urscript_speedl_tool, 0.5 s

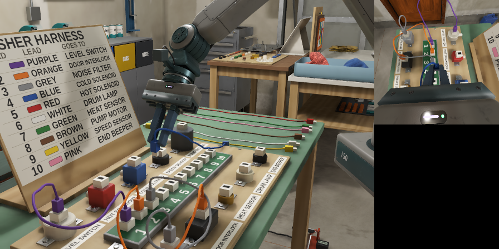R -59 273 762, -29 78 -55, -90 -3 44, 13. Base. Camera 417, 0 30 95, 100 0 0

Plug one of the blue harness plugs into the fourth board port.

speedl(in_tool([-0.035, -0.025, 0.084, 0.02, 0.11, 0.03]), a=5)
rq_move(255)
set_base([0.000, 0.000, 0.000])
